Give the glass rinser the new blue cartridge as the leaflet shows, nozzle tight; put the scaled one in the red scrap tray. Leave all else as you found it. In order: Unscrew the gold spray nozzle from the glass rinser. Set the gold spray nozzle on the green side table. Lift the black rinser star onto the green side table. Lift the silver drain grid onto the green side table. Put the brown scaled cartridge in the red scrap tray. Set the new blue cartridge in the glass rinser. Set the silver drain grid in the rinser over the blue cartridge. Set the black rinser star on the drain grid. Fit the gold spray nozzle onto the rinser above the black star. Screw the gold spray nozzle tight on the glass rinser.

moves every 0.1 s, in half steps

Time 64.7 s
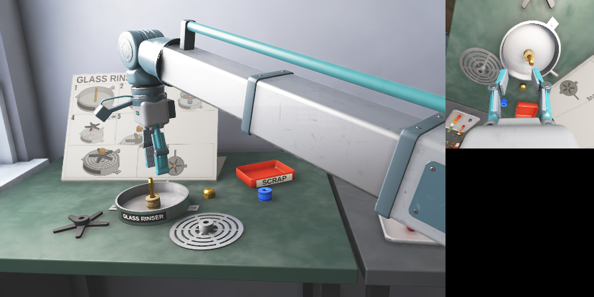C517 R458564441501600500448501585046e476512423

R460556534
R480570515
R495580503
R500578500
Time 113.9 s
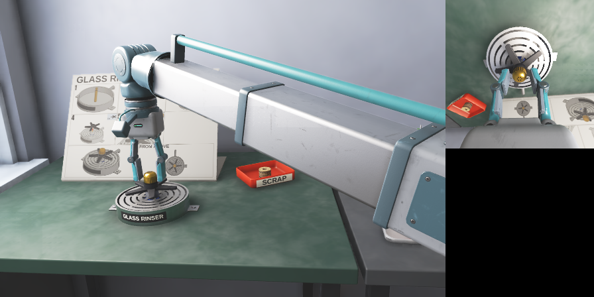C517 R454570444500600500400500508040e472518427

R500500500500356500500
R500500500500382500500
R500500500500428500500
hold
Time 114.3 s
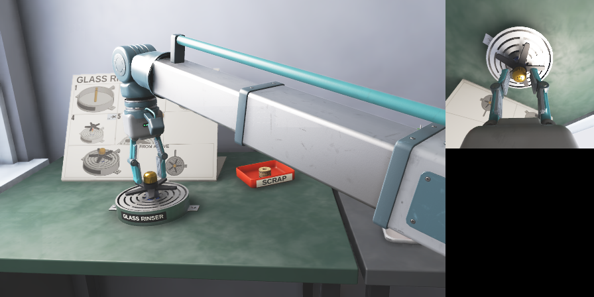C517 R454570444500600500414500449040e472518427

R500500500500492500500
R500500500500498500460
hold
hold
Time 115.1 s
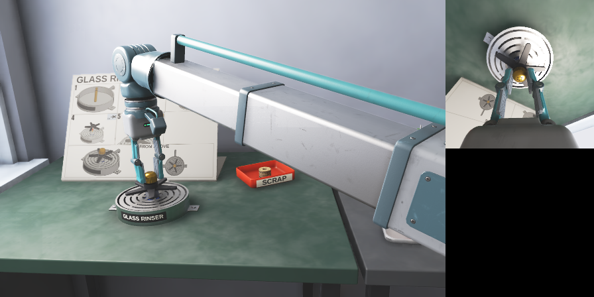C517 R455570445500600500415500447027e472518427

hold
R500500500500526500500
R500500500500570500500
R500500500500610500500
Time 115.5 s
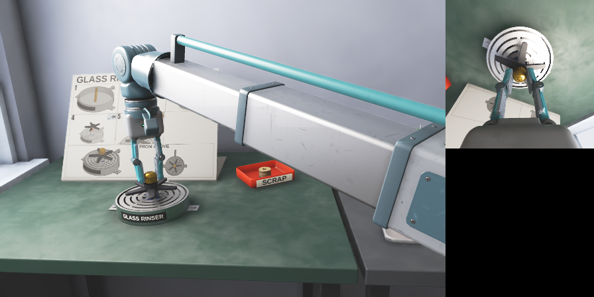C517 R455570445500600500405500467027e472518427

R500500500500632500500
R500500500500640500500
R500500500500642500500
R500500500500642500500
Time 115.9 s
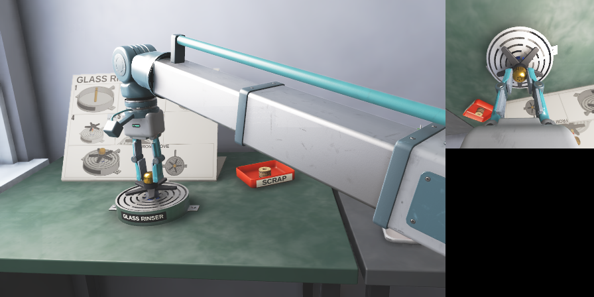C517 R455570445500600500411500546027e472518427

R500500500500642500500
R500500500500644500500
R500500500500644500500
R500500500500642500500
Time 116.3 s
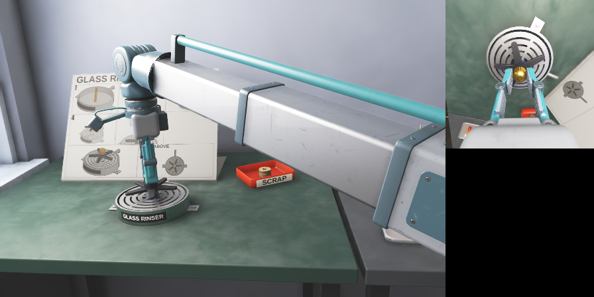C517 R455570445500600500475500597027e472518427

R500500500500642500500
R500500500500642500500
R500500500500644500500
R500500500500644500500
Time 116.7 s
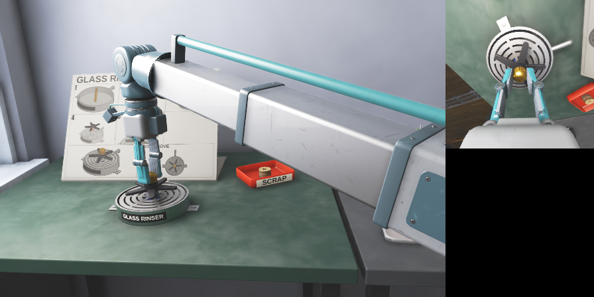C517 R455570445500600500555500583027e472518427

R500500500500642500500
R500500500500642500500
R500500500500642500500
R500500500500642500500
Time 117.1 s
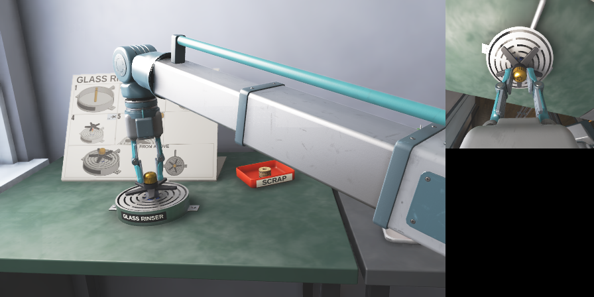C517 R455570445500600500599500515027e472518427

R500500500500642500500
R500500500500644500500
R500500500500644500500
R500500500500644500500
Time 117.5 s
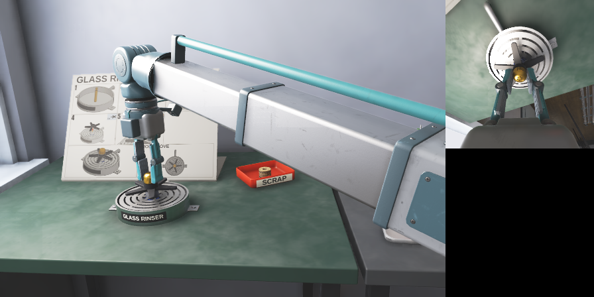C517 R455570445500600500584500445027e472518427

R500500500500642500500
R500500500500642500500
R500500500500642500500
R500500500500642500500
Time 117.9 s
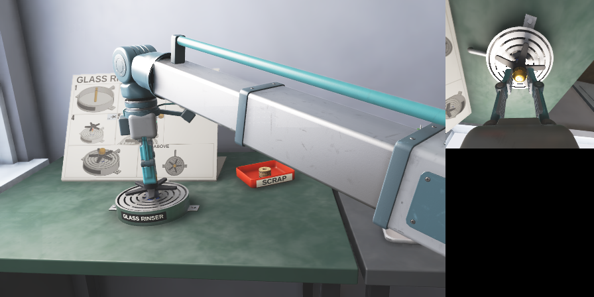C517 R455570445500600500505500400027e472518427

R500500500500642500500
R500500500500618500500
R500500500500574500500
hold
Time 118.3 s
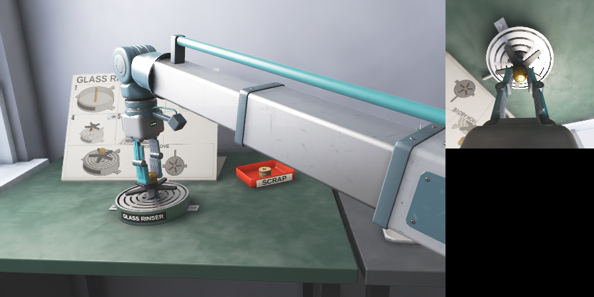C517 R455570445500600500446500416027e472518427

hold
hold
hold
R500500500500500500513
hold
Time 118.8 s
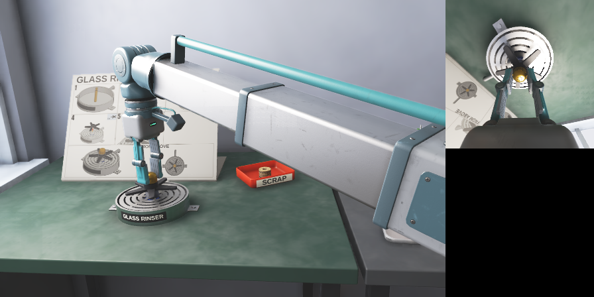C517 R455570445500600500445500417027e472518427

hold
hold
R500500500500492500500
R500500500500454500500
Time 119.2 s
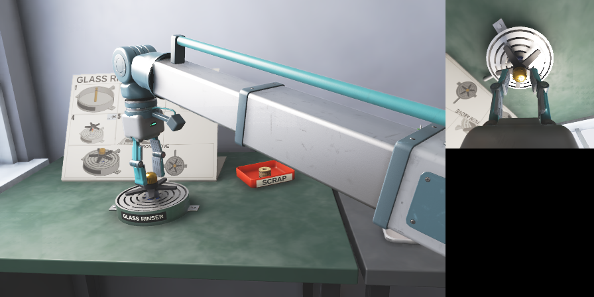C517 R455570445500600500445500416040e472518427

R500500500500410500500
R500500500500376500500
R500500500500362500500
R500500500500358500500
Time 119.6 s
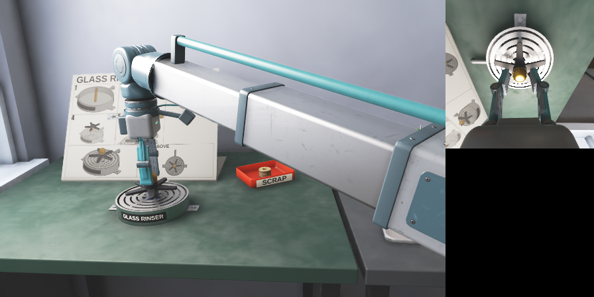C517 R455570445500600500503500400040e472518427

R500500500500356500500
R500500500500358500500
R500500500500358500500
R500500500500358500500
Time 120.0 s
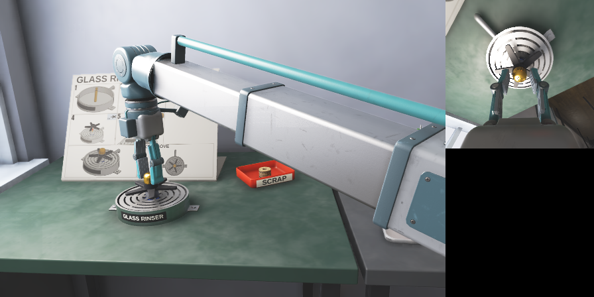C517 R455570445500600500576500435040e472518427

R500500500500356500500
R500500500500358500500
R500500500500358500500
R500500500500358500500
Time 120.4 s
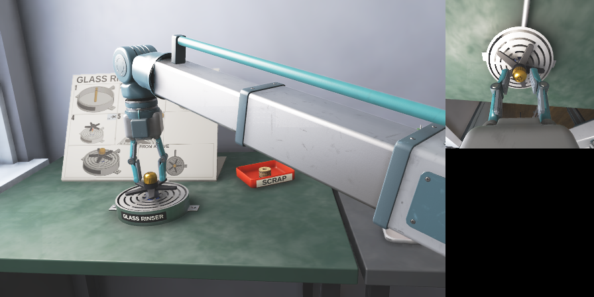C517 R455570445500600500599500513040e472518427

R500500500500356500500
R500500500500356500500
R500500500501358498500
R500500500501358498500
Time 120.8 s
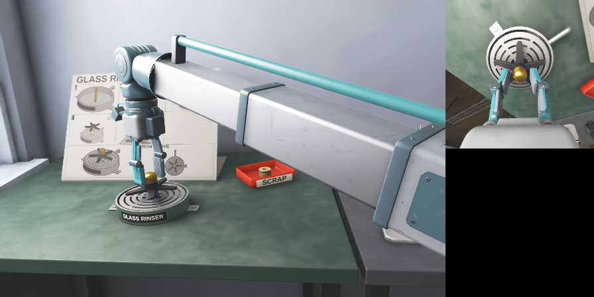C517 R455570445500600500556500583040e472518427

R500500500500358500500
R500500500500358500500
R500500500500358500500
R500500500500358500500
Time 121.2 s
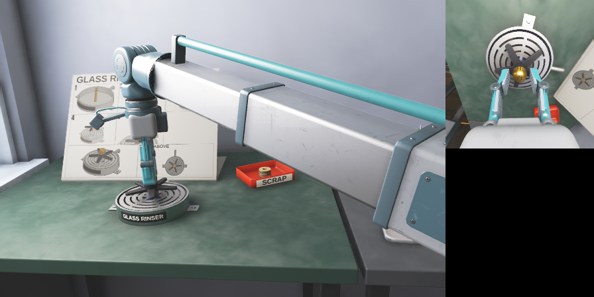C517 R455570445500600500477500597040e472518427

R498500499500356500500
R500500500500356500500
R500500500500358500500
R500500500500358500500
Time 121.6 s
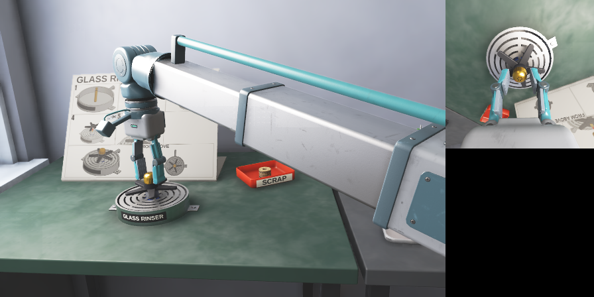C517 R455570444500600500412500548040e472518427

R500500500500358500500
R500500500500358500500
R500500500500366500500
R500500500500404500500
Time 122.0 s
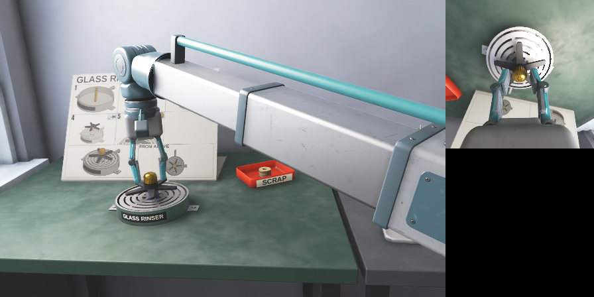C517 R455570445500600500405500468040e472518427

R500500500500448500500
hold
R500500500500496500460
hold
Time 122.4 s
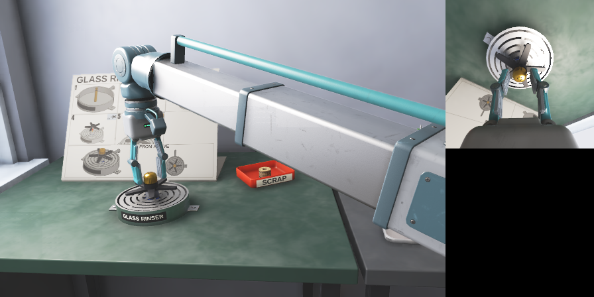C517 R455570445500600500415500447040e472518427

hold
hold
hold
hold
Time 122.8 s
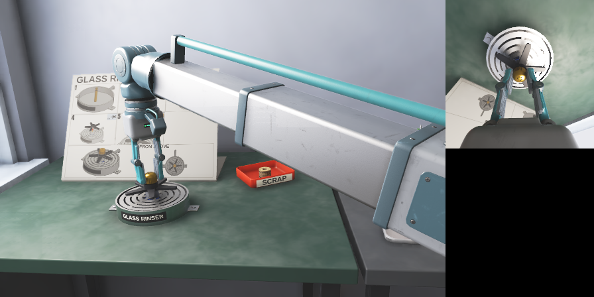C517 R455570445500600500415500447026e472518427

R500500500500508500500
R500500500500546500500
R500500500500590500500
R500500500500624500500
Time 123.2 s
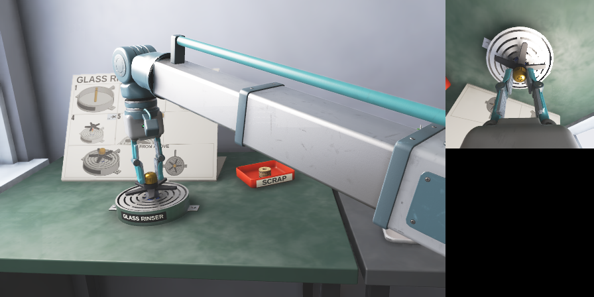C517 R455570445500600500406500467026e472518427

R500500500500638500500
R500500500500642500500
R500500500500642500500
R500500500500642500500
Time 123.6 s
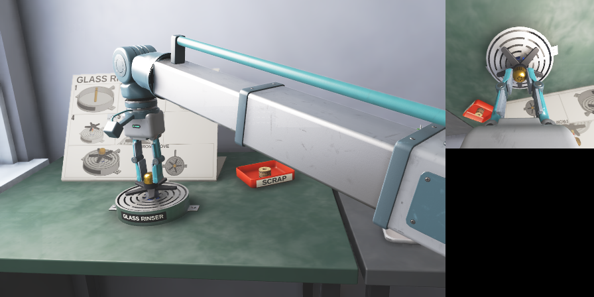C517 R455570445500600500411500546026e472518427

R500500500500642500500
R500500500500644500500
R500500500500644500500
R500500500500644500500
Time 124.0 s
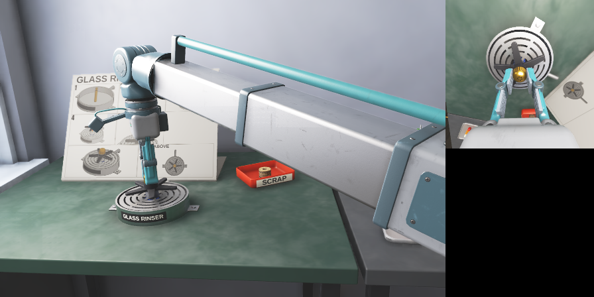C517 R455570445500600500475500597026e472518427

R500500500500642500500
R500500500500642500500
R500500500500642500500
R500500500500642500500
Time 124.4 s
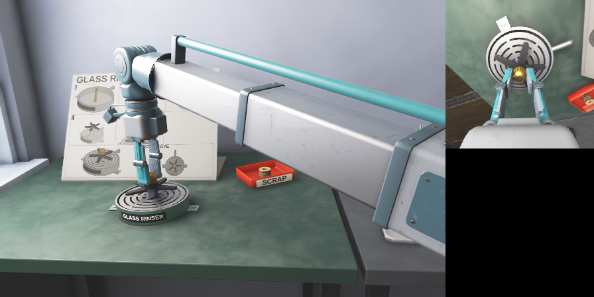C517 R455570445500600500555500584026e472518427

R500500500500642500500
R500500500500642500500
R500500500500644500500
R500500500500644500500
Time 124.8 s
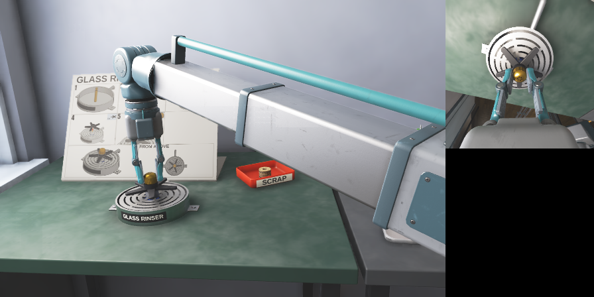C517 R455570445500600500599500515026e472518427

R500500500500642500500
R500500500500642500500
R500500500500642500500
R500500500500644500500
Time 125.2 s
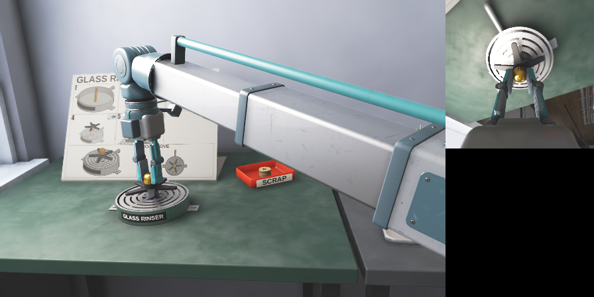C517 R455570445500600500578500437026e472518427

R500500500500644500500
R500500500500642500500
R500500500500642500500
R500500500500642500500
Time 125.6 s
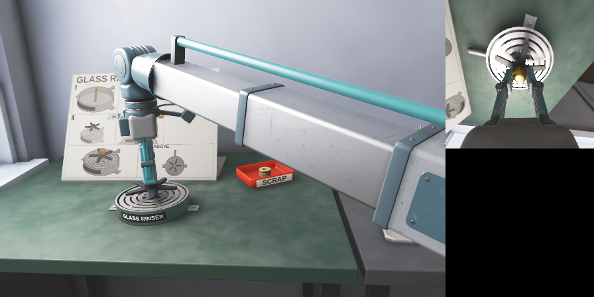C517 R455570445500600500505500400026e472518427

R500500500500636500500
R500500500500596500500
R500500500500552500500
hold
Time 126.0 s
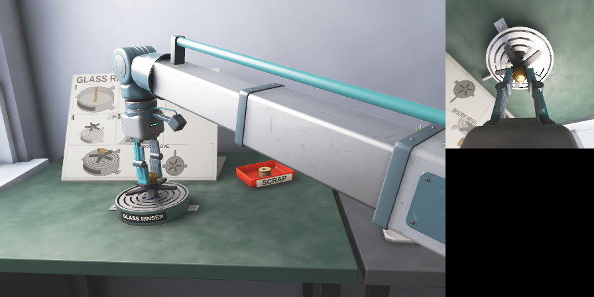C517 R455570445500600500446500416026e472518427

hold
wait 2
R500500500500500500513
hold
hold
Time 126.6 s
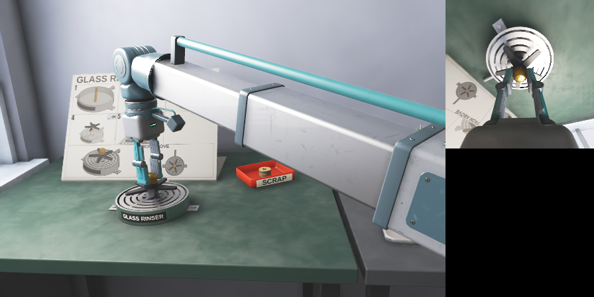C517 R455570445500600500445500417026e472518427

hold
hold
hold
R500500500500476500500
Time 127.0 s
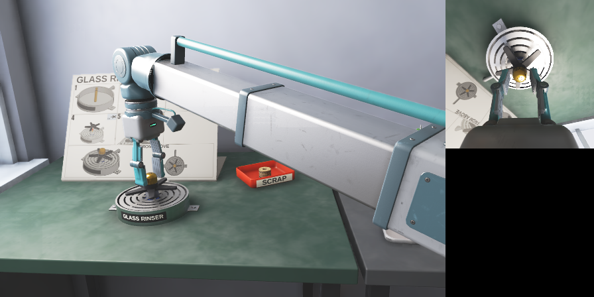C517 R455570445500600500445500417039e472518427

R500500500500436500500
R500500500500400500500
R500500500500380500500
R500500500500374500500
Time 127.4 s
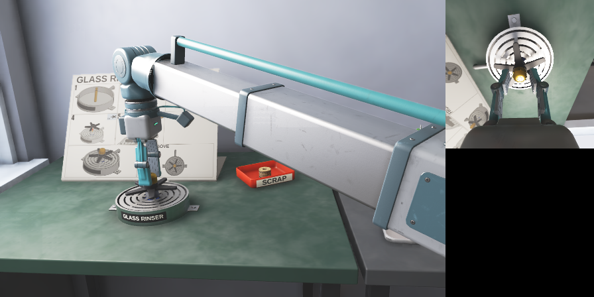C517 R455570445500600500488500401039e472518427

R500500500500372500500
R500500500500372500500
R500500500500372500500
R500500500500372500500
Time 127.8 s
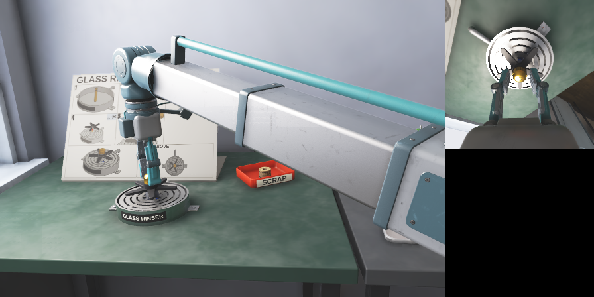C517 R455570445500600500559500419039e472518427

R500500500500370500500
R500500500500370500500
R500500500498372499500
R500500500498372499500
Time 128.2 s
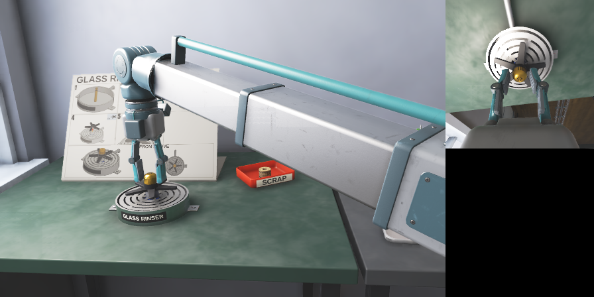C517 R455570444500600500598500482039e472518427

R500500500500372500500
R500500500500370500500
R500500500500372500500
R500500500500372500500
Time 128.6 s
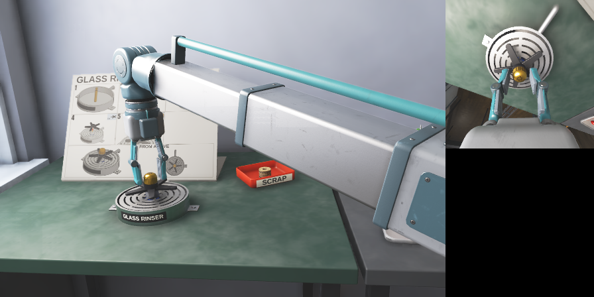C517 R455570445500600500584500555039e472518427

R500500500500372500500
R500500500500370500500
R500500500500370500500
R500500500500394500500
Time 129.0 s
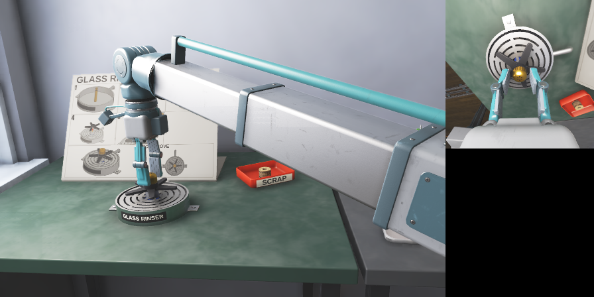C517 R455570445500600500524500597039e472518427

R500500500500434500500
hold
hold
R500500500500498500461
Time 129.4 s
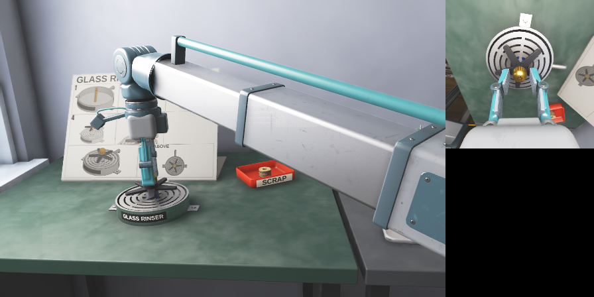C517 R455570445500600500495500600039e472518427

R500500500500500500500
hold
hold
hold
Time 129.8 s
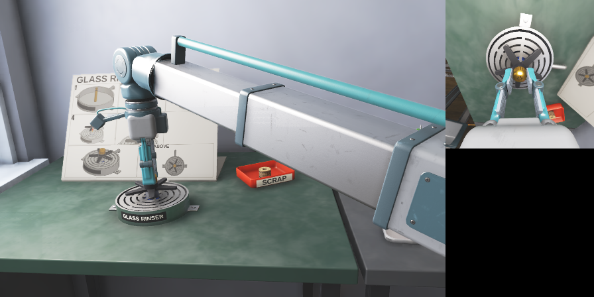C517 R455570445500600500495500600026e472518427

hold
hold
hold
R500500500500524500500
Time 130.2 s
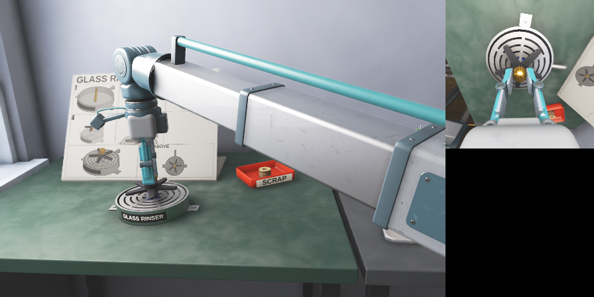C517 R455570445500600500495500600026e472518427

R500500500500564500500
R500500500500600500500
R500500500500620500500
R500500500500626500500
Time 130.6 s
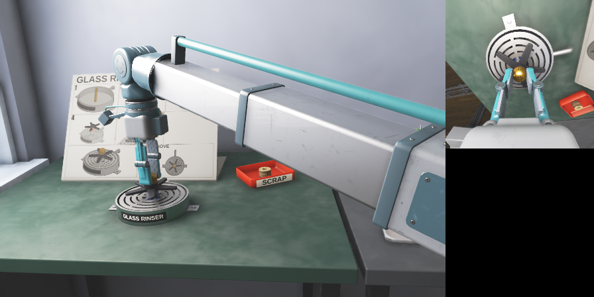C517 R455570444500600500540500591026e472518427

R500500500500630500500
R500500500500630500500
R500500500500630500500
R500500500500630500500
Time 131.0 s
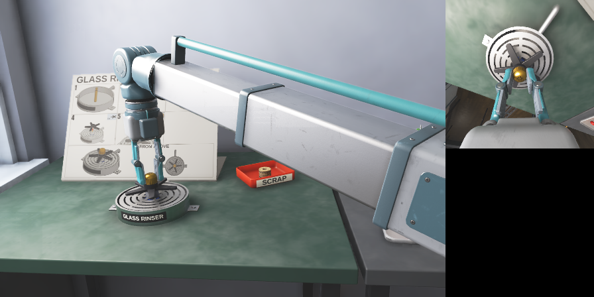C517 R455570444500600500592500538026e472518427

R500500500500630500500
R500500500500630500500
R500500500500628500500
R500500500500624500500
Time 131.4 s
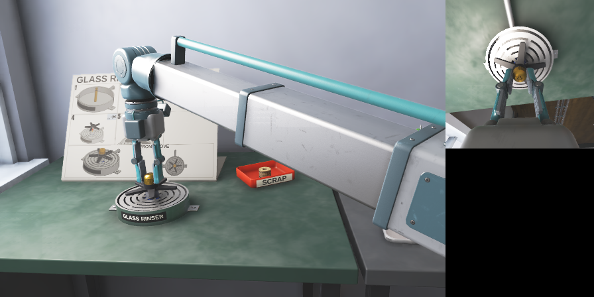C517 R455570444500600500593500464026e472518427

R500500500500616500500
R500500500500608500500
R500500500500604500500
R500500500500606500500
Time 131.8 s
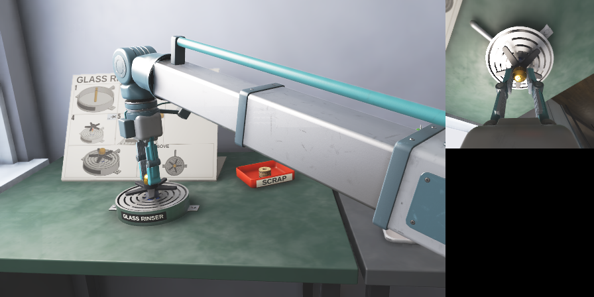C517 R455570444500600500554500416026e472518427

R500500500500608500500
R500500500500592500500
R500500500500560500500
hold
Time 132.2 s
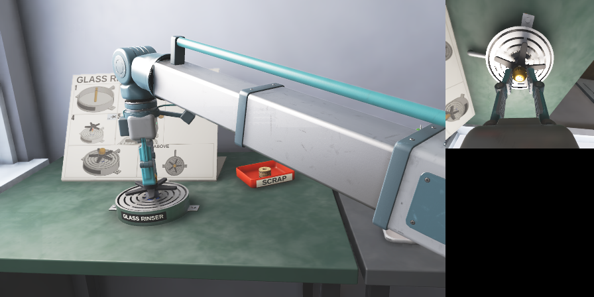C517 R454570445500600500507500400027e472518427

hold
hold
hold
R500500500500506500519
hold
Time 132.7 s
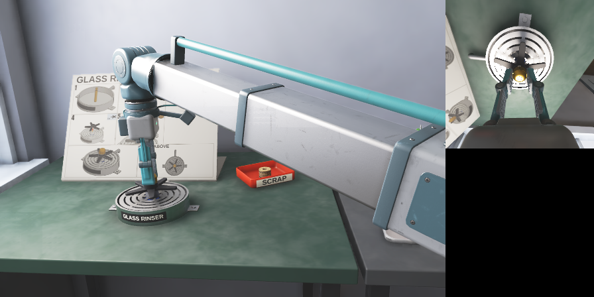C517 R454570445500600500503500400026e472518427

hold
R500500500500504500500
hold
hold
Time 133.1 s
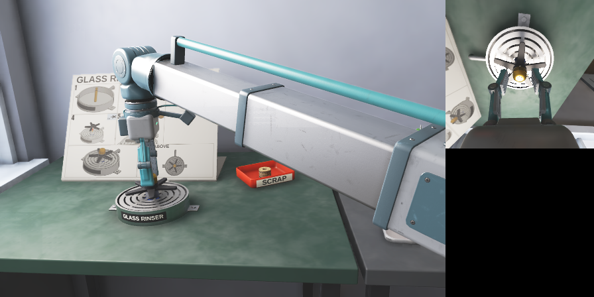C517 R454570445500600500502500400046e472518427

R500488500500500500540
R500468500500500500540
R504438495500500500540
R510410490500500500534
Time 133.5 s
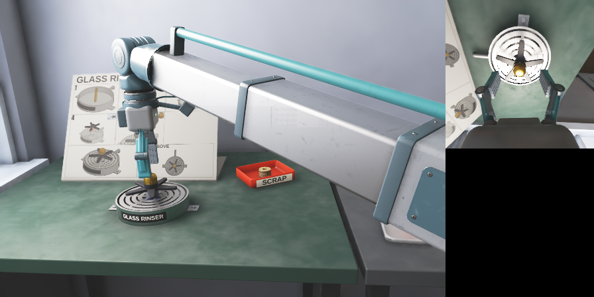C517 R455564444500600500502500400082e472514427

R522394479
R536392465
R542408457
R541432459
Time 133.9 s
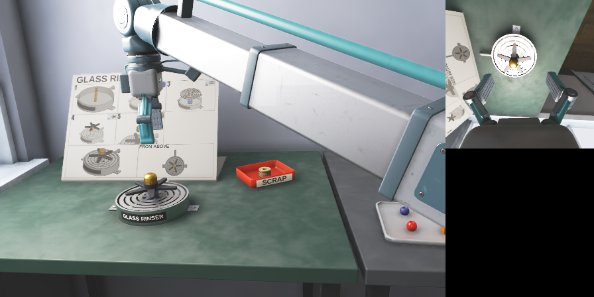C517 R460547439500600500502500400096e476499422

R529458470
R517480483
hold
hold
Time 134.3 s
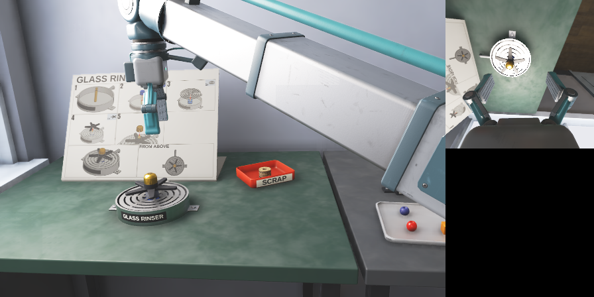C517 R463543435500600500502500400096e480494419

hold
hold
hold
hold
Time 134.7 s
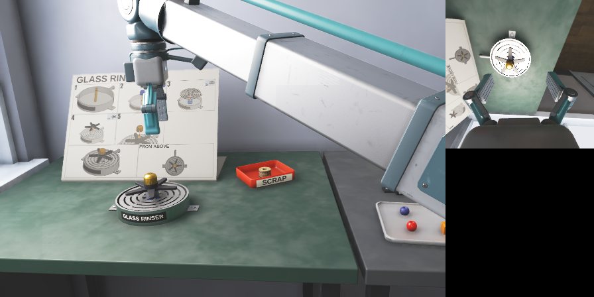C517 R463543435500600500502500400096e480494419

hold
hold
hold
hold
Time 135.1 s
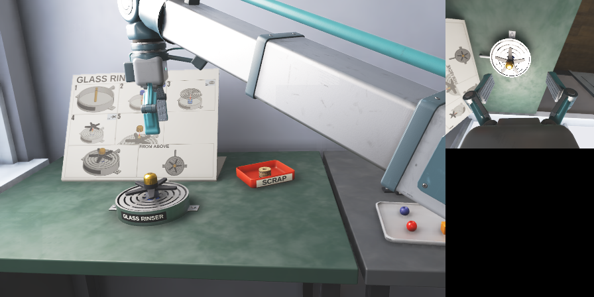C517 R463543435500600500502500400096e480494419

done
